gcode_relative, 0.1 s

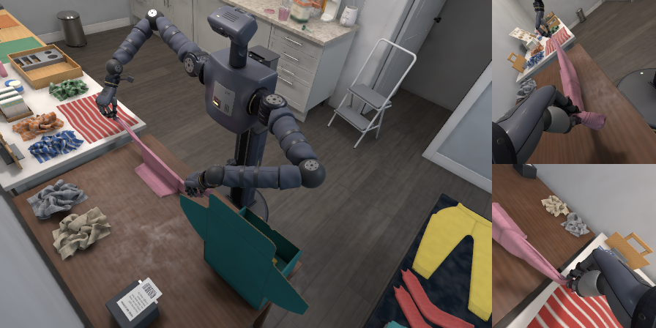R 427 -425 156, -4 10 -99, 94 34 0, 0, tips 15 40 125, 22 53 126, 2 50 125, -13 47 121, -28 49 109. L 400 181 132, -5 0 -100, -7 100 0, 0, tips 14 -41 125, 22 -51 126, 4 -50 127, -11 -42 119, -28 -49 110. Base. Camera 877 757 1057, -56 -43 -71, -69 72 11

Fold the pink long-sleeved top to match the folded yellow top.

T1 G91 G1 X-13.4 Y-0.3 Z-0.7 A0.0 B-0.1 C0.4 S0.0
T2 G91 G1 X-13.3 Y-0.3 Z0.0 A0.0 B0.0 C0.3 S0.0
